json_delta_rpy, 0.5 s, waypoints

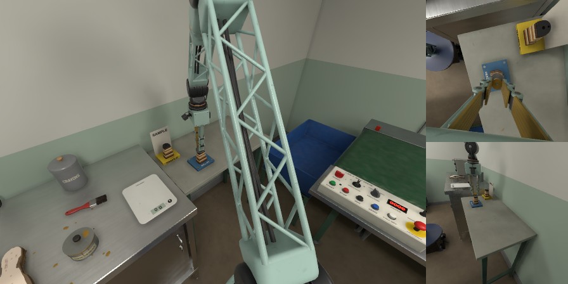R 711 -346 133, 0 0 -100, 94 -35 0, 29. Camera 45 152 779, 59 -53 -60, -67 -74 0

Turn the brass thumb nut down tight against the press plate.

{"arm": {"position": {"x": 0.9, "y": -0.2, "z": 0.7}, "rotation": {"roll": -0.1, "pitch": 0.0, "yaw": -47.2}, "grip": 0.13}}
